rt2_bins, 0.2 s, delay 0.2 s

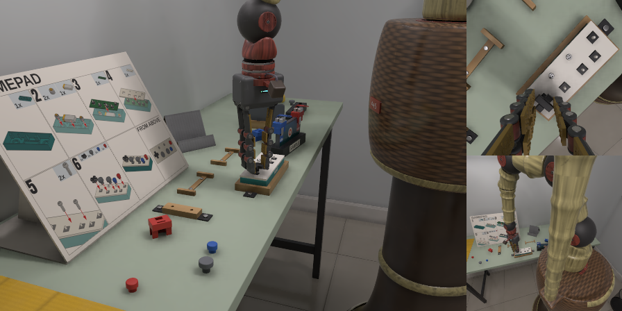R 488 116 64, -1 -1 -100, -93 -36 1, 26. Base. Camera 587 939 382, -6 -94 -35, -100 6 0

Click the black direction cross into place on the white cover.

0 128 128 127 128 128 128 255 128 128 128
